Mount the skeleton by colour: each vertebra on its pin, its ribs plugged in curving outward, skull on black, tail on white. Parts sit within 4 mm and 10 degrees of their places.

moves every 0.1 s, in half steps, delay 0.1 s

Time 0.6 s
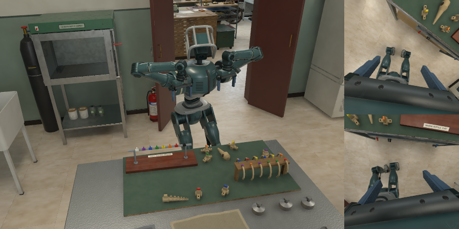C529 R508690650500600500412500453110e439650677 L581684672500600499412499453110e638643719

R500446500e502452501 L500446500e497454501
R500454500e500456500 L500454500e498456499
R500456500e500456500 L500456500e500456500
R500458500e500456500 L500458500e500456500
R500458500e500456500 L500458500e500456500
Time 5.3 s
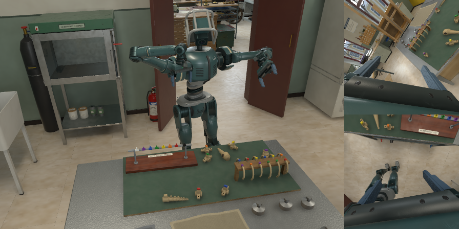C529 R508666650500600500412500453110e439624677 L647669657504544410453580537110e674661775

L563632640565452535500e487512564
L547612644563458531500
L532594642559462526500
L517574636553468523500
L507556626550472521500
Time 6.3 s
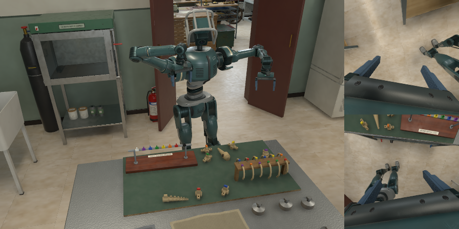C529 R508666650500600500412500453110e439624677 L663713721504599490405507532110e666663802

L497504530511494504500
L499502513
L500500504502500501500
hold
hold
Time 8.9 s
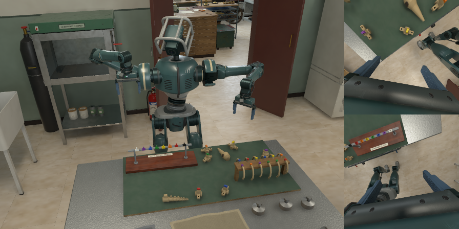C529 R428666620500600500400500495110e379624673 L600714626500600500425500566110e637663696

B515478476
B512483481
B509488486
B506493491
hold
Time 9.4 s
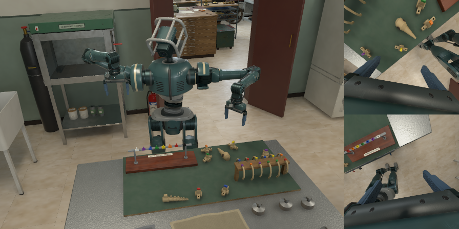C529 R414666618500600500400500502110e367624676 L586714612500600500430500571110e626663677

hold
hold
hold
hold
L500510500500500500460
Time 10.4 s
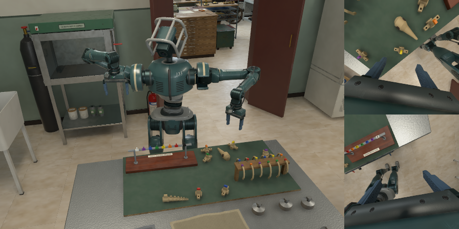C529 R413666618500600500400500502110e366624676 L586724612500600500430500572074e625663676

L504592505500500500460
L504576505500500500467
L503552502
L502532501
L502514501
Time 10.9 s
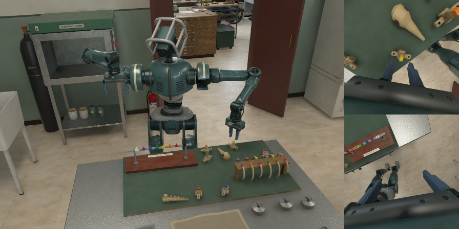C529 R413666618500600500400500502110e366624676 L587744613500600500430500571029e625664673

hold
hold
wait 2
L499510497
L498522496
L498534496
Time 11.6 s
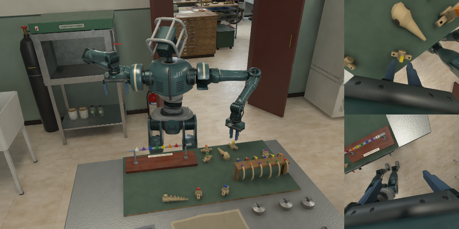C529 R413666618500600500400500502110e366624676 L587746613500600500430500571028e625665672

L499540497
L500538500
L500528500
L500514500
hold
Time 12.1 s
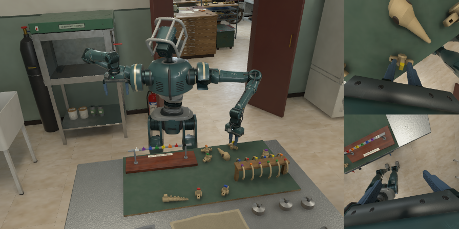C529 R413666618500600500400500502110e366624676 L587755612500600500430500571028e625667669

hold
L500500500498500499472
L500500500
hold
hold
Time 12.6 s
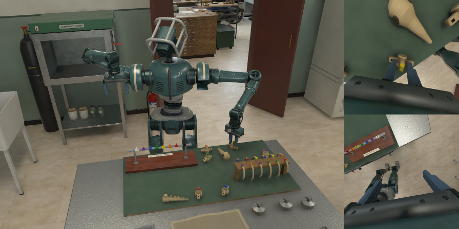C529 R413666618500600500400500502110e366624676 L587755612500600500430501571028e625667669

hold
hold
hold
hold
hold
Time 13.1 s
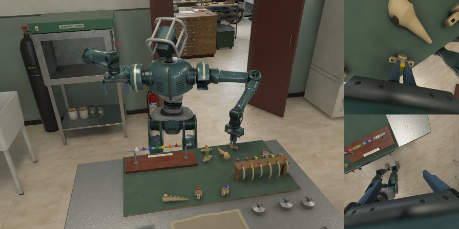C529 R413666618500600500400500502110e366624676 L587755612500600500430500571009e625667669

hold
L498488499
L497472498
L487448495500502500500
L472430493502504501500
L444420484502508501500
L420422475500512500500
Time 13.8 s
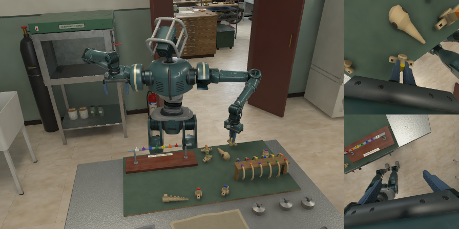C529 R413666618500600500400500502110e366624676 L584746611500600500430500572009e625666670

L400436469500514500500
L390450467500518500500e475516394
L384462466502520501500
L385466464500522500500
L384470466500522500500
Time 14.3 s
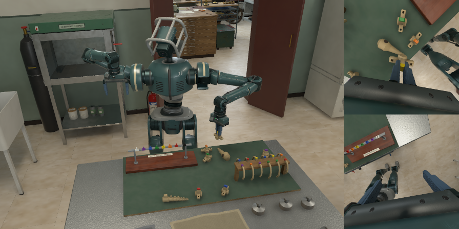C529 R413666618500600500400500502110e366624676 L559730604500600500441500581009e620669648

L382470465499522502500
L382470465501524503500e416500393
L383470463499524502500e411488401
L382470465500524500500e400486409
L382470465500524500500
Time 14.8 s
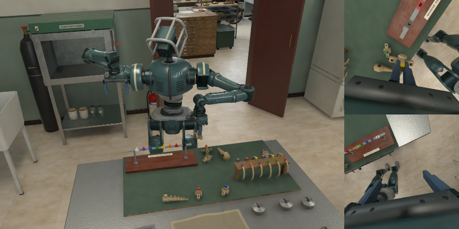C529 R413666618500600500400500502110e366624676 L528722595500600500459500591009e600671619

L382470465499522502500
L384472466499522502500
L384474466499520502500
L390482467499518502500
L407496473499514502500
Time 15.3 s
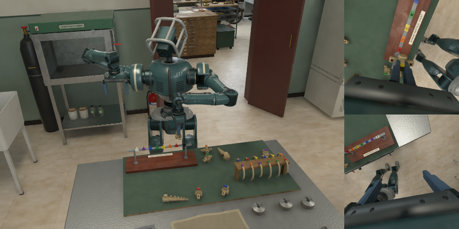C529 R413666618500600500400500502110e366624676 L497714586500600501478499598009e571668602

L428510477499512502500
L452518484
L469518489499504502500
L482516495
L492512498
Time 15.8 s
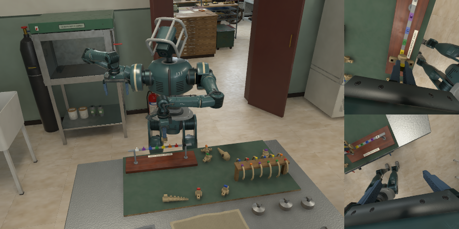C529 R413666618500600500400500502110e366624676 L480716581500600501487499599009e553669599

L497508498
hold
L500502500
hold
hold
hold
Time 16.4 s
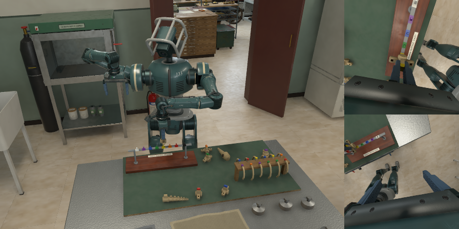C529 R413666618500600500400500502110e366624676 L479718581499600500487499599009e552670599

hold
L500502500
L497504501498502499500
L497508501
L497510501e500496500
L499512502
L500510500
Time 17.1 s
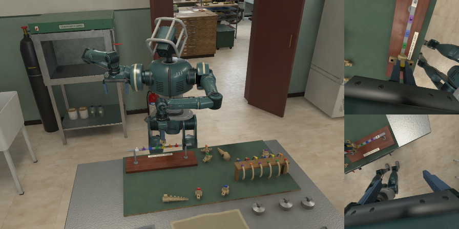C529 R413666618500600500400500502110e366624676 L478720581500600500488500599009e552670599

L500510500
L500510500
L500512500
L500512500
L500510500
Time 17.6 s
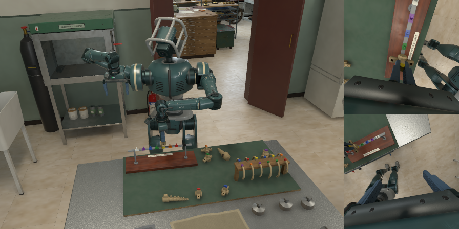C529 R413666618500600500400500502110e366624676 L478723581500600500488500599009e552671599

L500510500
L500510500
L500512500
L500508500
L500504500
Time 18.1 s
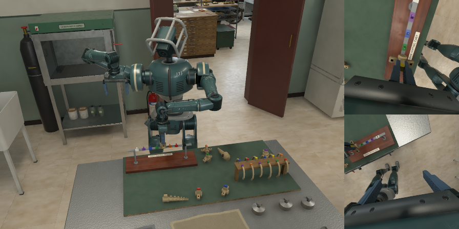C529 R413666618500600500400500502110e366624676 L478725581500600500488500599009e552672599

hold
hold
L500500500
hold
hold
hold
L500500500500500500519
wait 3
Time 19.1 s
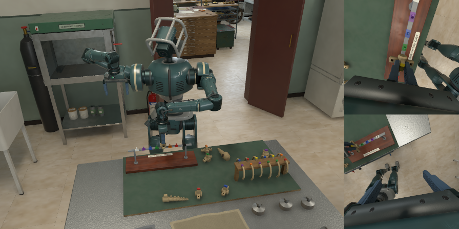C529 R413666618500600500400500502110e366624676 L478726581500600500488500599019e552672599

hold
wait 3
L500488500
L504472500
L515444502
L534430501
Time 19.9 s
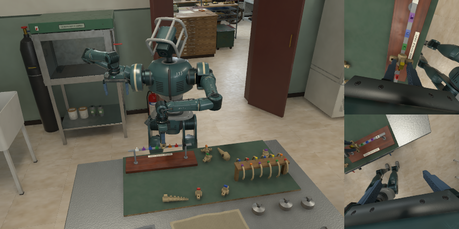C529 R413666618500600500400500502110e366624676 L478723581500600500488500599028e552671599

L573452505
L611490508500502500500
L630520510e624508533
L632530511501504498500
L632532511
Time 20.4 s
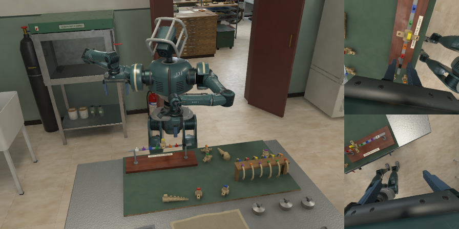C529 R413666618500600500400500502110e366624676 L499715582499600499489501599028e572668602

L632530511501504498500
L630530510
L630530510500504500500
L630532510
L630532510501504498500e578496590
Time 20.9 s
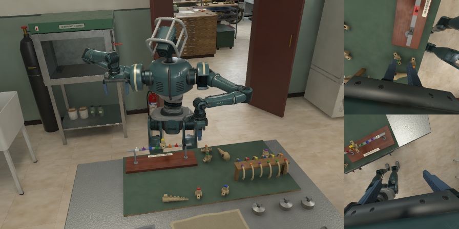C529 R413666618500600500400500502110e366624676 L534723585500600499492501600028e601671620

L631532508e563490587
L630530510501504498500
L630530510
L631530508500504500500
L631532508
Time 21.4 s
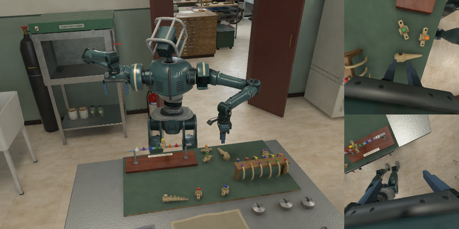C529 R413666618500600500400500502110e366624676 L568731587500600500495500600028e618670643

L630530510500504500500
L629530509
L630530510
L630530510499504497500
L629530509
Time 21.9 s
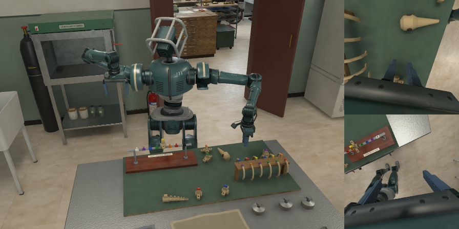C529 R413666618500600500400500502110e366624676 L602740589499600500498500600028e623668660

L618528507
L602524507500502500500
L571516504
L545510502
L519504499
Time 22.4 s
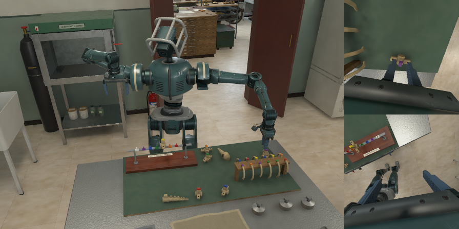C529 R413666618500600500400500502110e366624676 L630746591500600500500500600028e624668662

hold
L500500500
hold
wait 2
L500508500
L498518499
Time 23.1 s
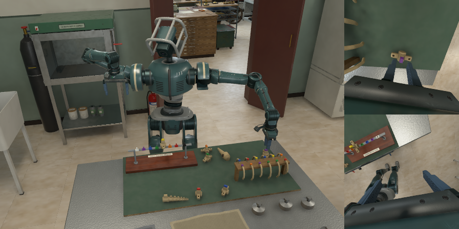C529 R413666618500600500400500502110e366624676 L633747591500600500500500600028e624668662

L498528499
L500534500
L500532500
L500524500
L500512500
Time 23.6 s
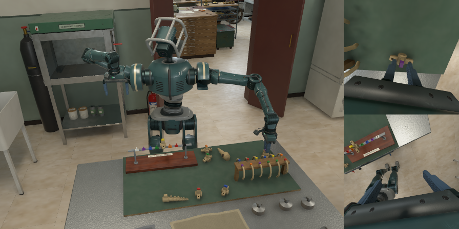C529 R413666618500600500400500502110e366624676 L632754591500600500500500600028e623670660

hold
hold
L500500500500500500472
hold
hold
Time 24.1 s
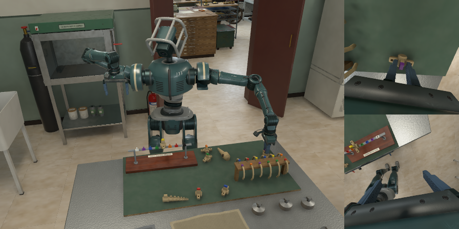C529 R413666618500600500400500502110e366624676 L632755591500600500500500600018e623671660

hold
hold
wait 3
L498486499
L494470499
L480446498
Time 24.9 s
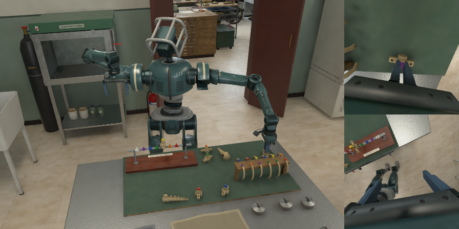C529 R413666618500600500400500502110e366624676 L632753591500600500500500600009e623670660

L458428497
L425424494
L399432491500498500500
L381448490
L374462491502498501500e497498473
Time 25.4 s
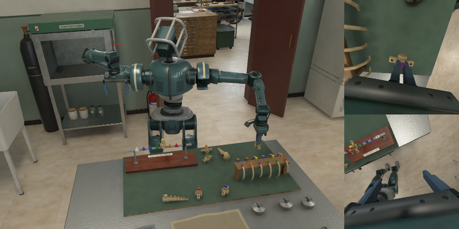C529 R413666618500600500400500502110e366624676 L615736589501600499499501600009e624667663

L371470491502498501500e493500459
L372472490
L372472490502498501500
L371472489502496501500
L370472490499496502500
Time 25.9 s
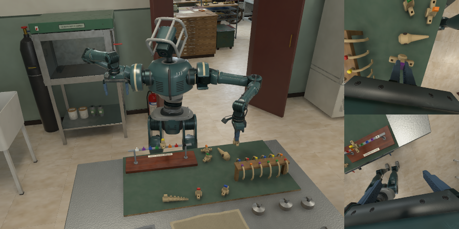C529 R413666618500600500400500502110e366624676 L582728587501600500498500600009e621668653

L371474491e463502419
L372472490500498500500
L371472489502496501500
L371474489
L372474490500496500500
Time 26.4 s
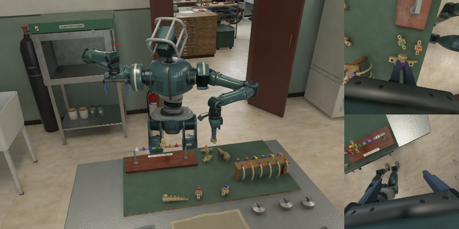C529 R413666618500600500400500502110e366624676 L548721585501600500495500600009e611669631

L372472490e417492416
L372470490499498502500e409486421
L372472490499498502500e402486430
L372474490500496500500e394488435
L371470489e387482445
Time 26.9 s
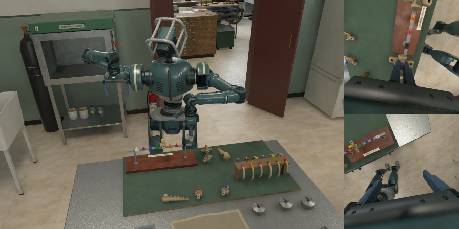C529 R413665618500600500400500502110e366624676 L515713582501600500492500600009e588668610

L371474491500498500500e385484455
L370468490499498502500
L371476491
L371476489499498502500
L372480487499498502500
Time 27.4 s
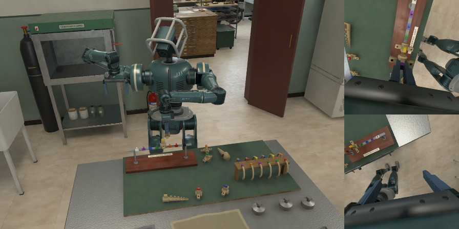C529 R413666618500600500400500502110e366624676 L481707580501600501490499600009e556663599

L375500489
L386522490497498501500
L415544491e411512519
L447556493e445518515
L473554494
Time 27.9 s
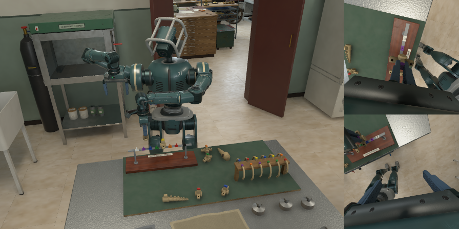C529 R413666618500600500400500502110e366624676 L453711578501600500488500599009e525662602

L486544497
L492530498
L497520501
L500510500
hold
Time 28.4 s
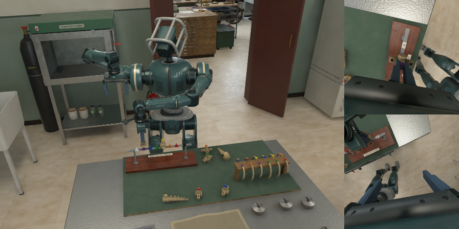C529 R413666618500600500400500502110e366624676 L450720578501600500488500599009e521667603

L501502498
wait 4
L500502500
L499506502499498502500
L499510502
L500512500
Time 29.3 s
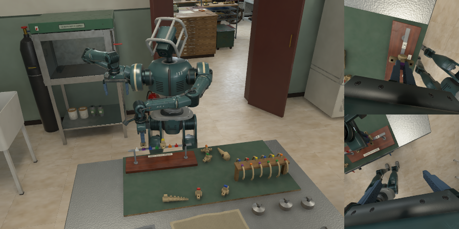C529 R413666618500600500400500502110e366624676 L450721578500600500488500599009e521668603

L500512500
L500510500
L500510500
L500510500
L500512500
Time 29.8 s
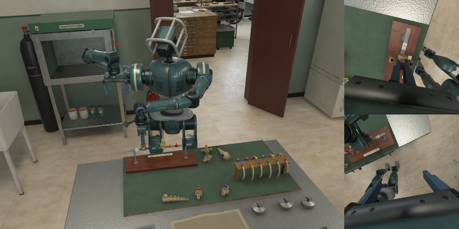C529 R413666618500600500400500502110e366624676 L450724578500600500487500599009e521669603

L500512500
L500510500
hold
hold
L500500500
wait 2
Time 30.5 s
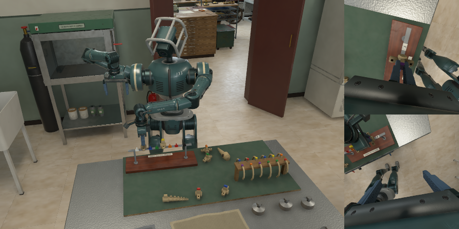C529 R413666618500600500400500502110e366624676 L450725578500600499488501599009e521670603

hold
L500500500500500500519
hold
hold
hold
hold
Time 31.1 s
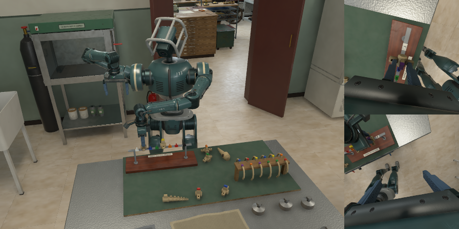C529 R413666618500600500400500502110e366624676 L450725578500600499487501599028e521670603

hold
L500488500
L504472500
L518444501502504501500
L538426501502510501500
L577434502500520500500
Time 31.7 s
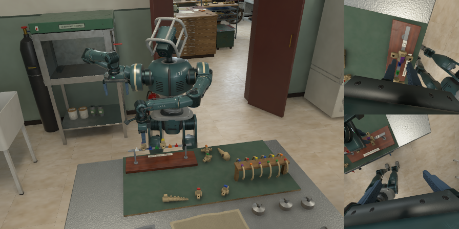C529 R413666618500600500400500502110e366624676 L452717578500600500490500599028e523668602

L612464506500530500500e614486477
L630500510501536498500e634504487
L635526510501540498500e634516498
L634542512501544498500e632524511
L632546511503546499500
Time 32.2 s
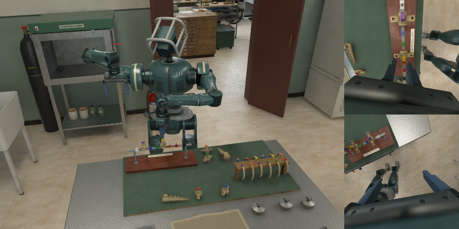C529 R413666618500600500400500502110e366624676 L482714580500600499519501598028e551666598

L632546511503546499500
L630546510501546498500
L630544510500544500500
L629546509500542500500
L627550508501540498500e598510567
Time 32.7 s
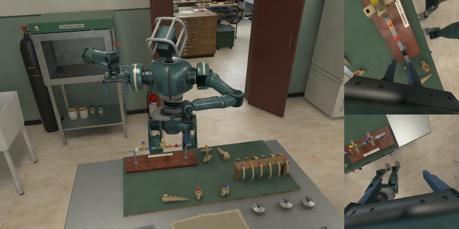C529 R413666618500600500400500502110e366624676 L516725582499600500556501583028e584672608

L620558508501536498500e584504566
L601566509500528500500e563510559
L577570507500520500500
L544558504500512500500
L520542502
